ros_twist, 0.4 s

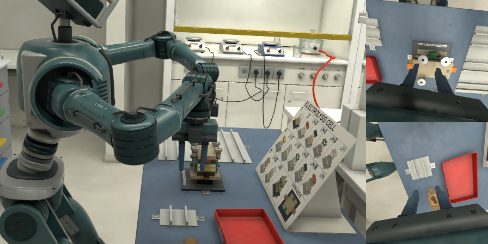R 356 -258 171, 0 0 -100, 99 -13 0, 42. L 438 15 150, -1 -1 -100, 27 96 -1, 42. Base. Camera 128 -1343 619, 17 94 -29, 99 -16 5

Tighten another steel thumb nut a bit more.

right_twist: {linear: {x: 0.000, y: 0.000, z: 0.000}, angular: {x: 0.00, y: 0.00, z: 0.00}}
right_gripper: {position: 0.042}
left_twist: {linear: {x: -0.036, y: -0.026, z: -0.005}, angular: {x: 0.01, y: -0.01, z: 1.98}}
left_gripper: {position: 0.042}
cmd_vel: {linear: {x: 0.000, y: 0.000}, angular: {z: 0.000}}
